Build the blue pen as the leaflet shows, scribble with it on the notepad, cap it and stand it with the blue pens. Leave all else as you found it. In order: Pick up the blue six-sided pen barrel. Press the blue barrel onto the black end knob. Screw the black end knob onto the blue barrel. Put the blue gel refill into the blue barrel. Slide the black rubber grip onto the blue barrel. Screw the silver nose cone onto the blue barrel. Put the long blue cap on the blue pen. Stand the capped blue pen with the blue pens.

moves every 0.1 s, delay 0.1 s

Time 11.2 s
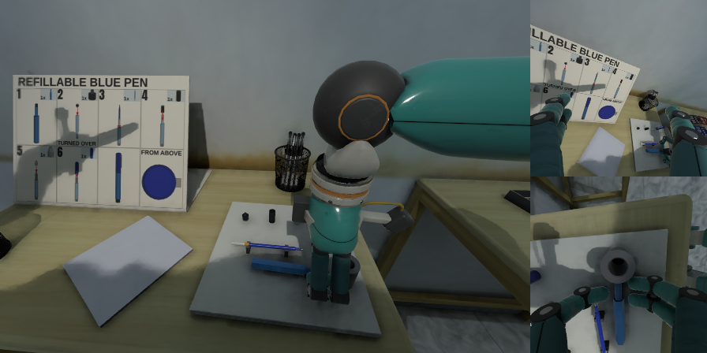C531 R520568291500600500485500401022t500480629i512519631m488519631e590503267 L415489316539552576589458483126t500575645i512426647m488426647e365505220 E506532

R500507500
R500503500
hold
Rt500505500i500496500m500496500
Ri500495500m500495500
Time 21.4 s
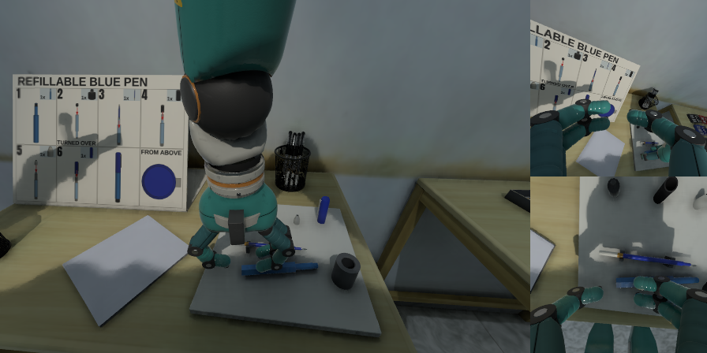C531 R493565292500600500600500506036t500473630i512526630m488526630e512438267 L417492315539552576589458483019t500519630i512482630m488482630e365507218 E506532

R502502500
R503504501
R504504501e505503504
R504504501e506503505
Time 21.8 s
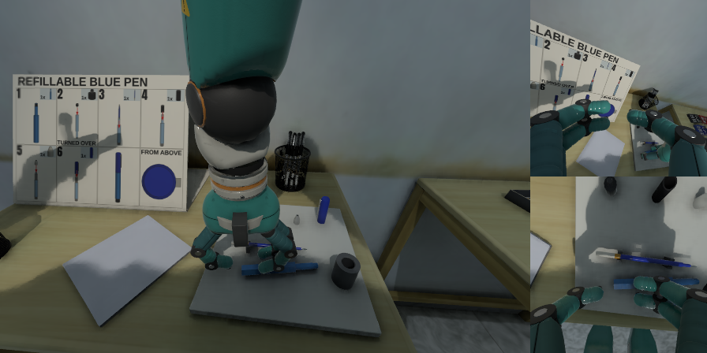C531 R494567292500600500600500506036t500473630i512526630m488526630e512439268 L417492315539552576589458483019t500519630i512482630m488482630e365507219 E506532

R503504500e505503504
R503505500e503504503
R502502501e502502502
hold
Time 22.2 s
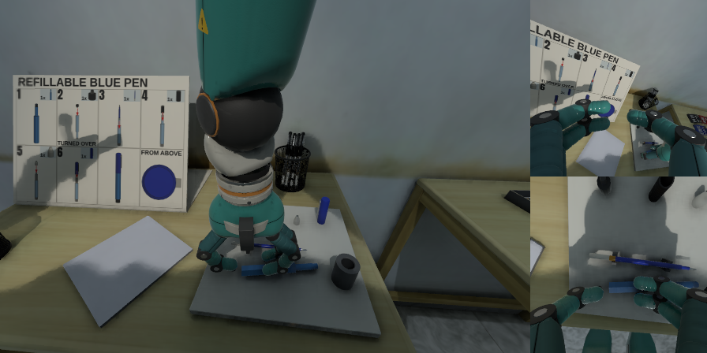C531 R496568293500600500600500506036t500473630i512526630m488526630e515441270 L417492315539552576589458483019t500519630i512482630m488482630e365507218 E506532

hold
hold
hold
hold
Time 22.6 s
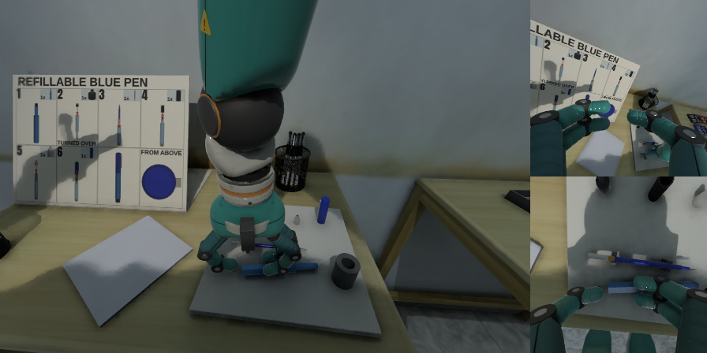C531 R496568293500600500600500506036t500473630i512526630m488526630e515441270 L417492315539552576589458483019t500519630i512482630m488482630e365507218 E506532

hold
R500501500
R500502500
hold
hold
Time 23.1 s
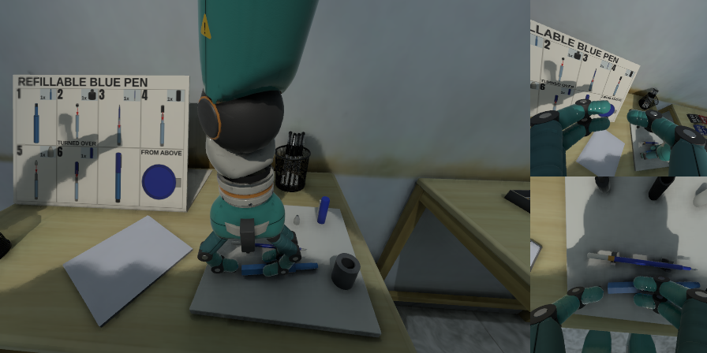C531 R496569293500600500600500506036t500473630i512526630m488526630e515441270 L417492315539552576589458483019t500519630i512482630m488482630e365507218 E506532

hold
hold
R500501500
hold
R500501500
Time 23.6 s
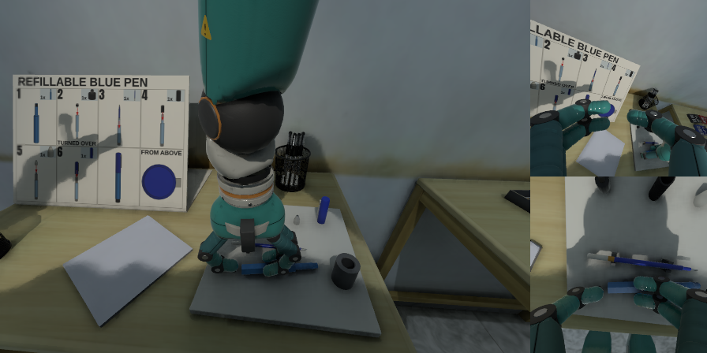C531 R496569293500600500600500506036t500473630i512526630m488526630e515441270 L417492315539552576589458483019t500519630i512482630m488482630e365507218 E506532

hold
hold
R501501494
R501501489m500501501
R501501486
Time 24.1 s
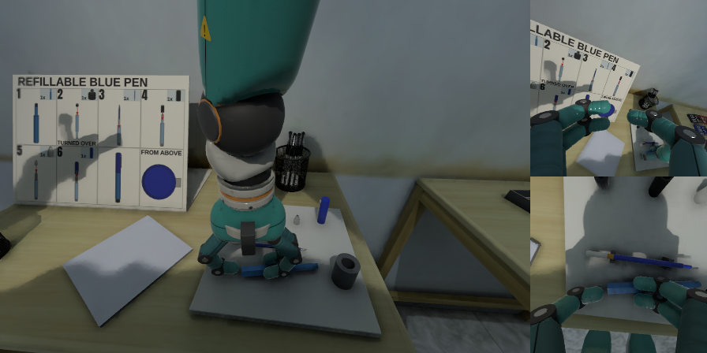C531 R496569291500600500600500506036t500473630i512525630m488526630e514441270 L417492315539552576589458483019t500519630i512482630m488482630e365507218 E506532

R501501486i500501501
R501501486i500501502
R501500487
R500494491i500502502
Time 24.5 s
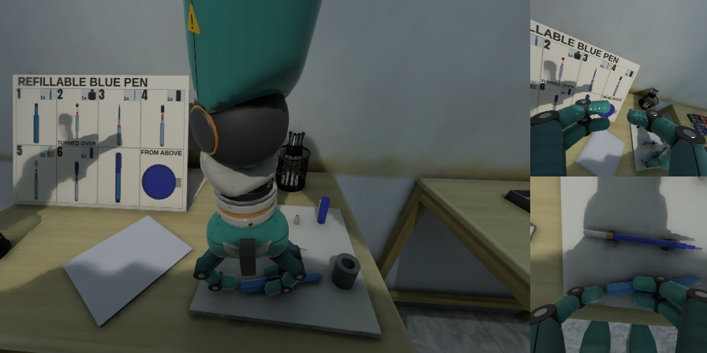C531 R496569286500600500600500506036t500473630i512525630m488526631e512439268 L417492315539552576589458483019t500519630i512482630m488482630e365507218 E506532

R500487497
R500482500i500501500
R500484500m500499500
R500490500i500499500
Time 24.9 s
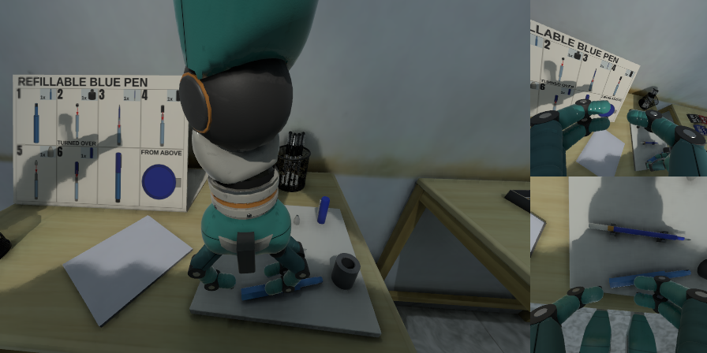C531 R496563284500600500600500506037t500473630i512527631m488527631e512434266 L417492315539552576589458483019t500519630i512482630m488482630e365507218 E506532

hold
hold
hold
R500493501t500505500i500495500m500495500
R500485500
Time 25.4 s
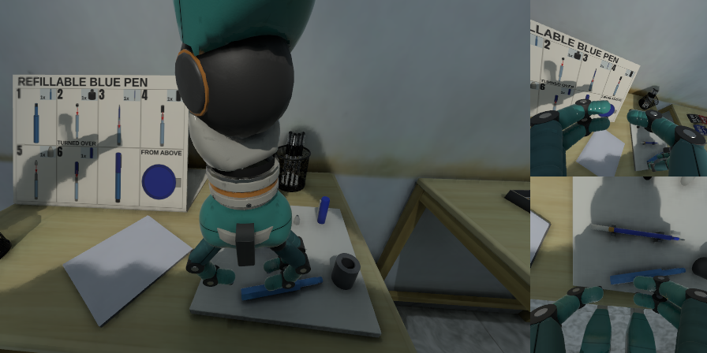C531 R496562284500600500600500506036t500473630i512526631m488526631e513432266 L417492315539552576589458483019t500519630i512482630m488482630e365507218 E506532

R500480500
R500480500t500501499i500498499m500499499
R500486500m500499500
Rt500499499i500498499m500498499
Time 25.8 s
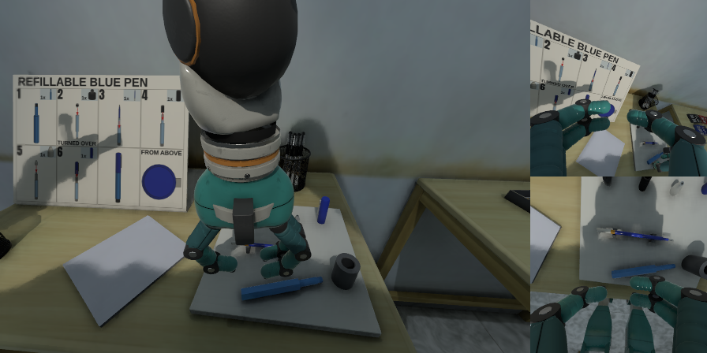C531 R496554284500600500600500506027t500477630i512521631m488521631e515426264 L417492315539552576589458483019t500519630i512482630m488482630e365507218 E506532

Rt500501499i500497499m500497499
Rt500501501i500501500m500501500
Rt500501501m500501501
R498501499500501501500i500502501
R494501498499502503500
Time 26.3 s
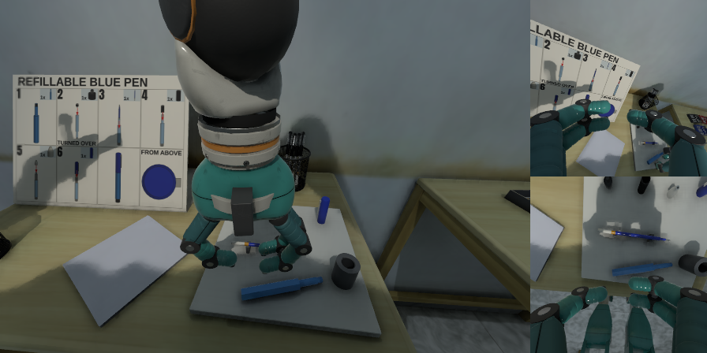C531 R496553284500600500600500506026t500478629i512521630m488520630e515425263 L417492315539552576589458483019t500519630i512482630m488482630e365507218 E506532

R488501498499504507500
R481500498499507510500
R476499498499509513500e509503507
R472498500499512515500
